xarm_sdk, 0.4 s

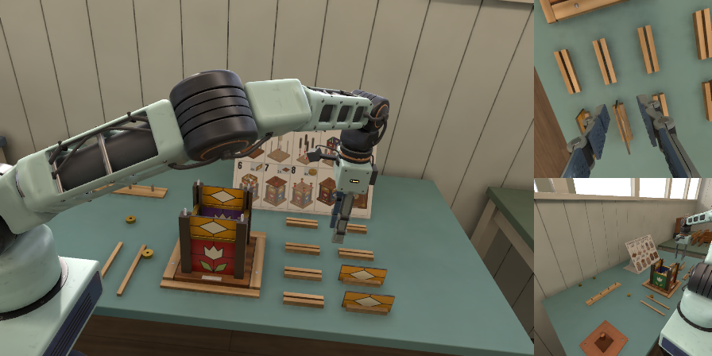R 303 -555 142, 0 1 -100, 100 0 0, 42. Base. Camera -375 -400 657, 86 2 -51, 7 -99 8
arm.set_servo_cartesian([302.7, -554.7, 141.9, 179.9, -0.7, 90.3])
arm.set_gripper_position(259)
base.move(0.0, 0.0, 0.0)

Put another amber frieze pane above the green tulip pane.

arm.set_servo_cartesian([289.0, -621.0, 102.3, 179.8, -0.1, 90.3])
